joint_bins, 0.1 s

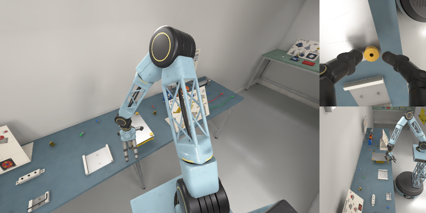R joints 11 37 34 126 -43 29 -112, 547 162 124, 0 1 -100, -98 18 0, 33, tips 0 -30 175, 30 120 161, 0 27 178, -30 125 157. Torso joints 630. Base. Camera 16 169 928, 68 -30 -68, -40 -92 0

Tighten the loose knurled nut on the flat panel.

130 128 130 128 128 128 124 54 128 128 128 128 127 129 128 128 128 128 128 128 128 128 128 128
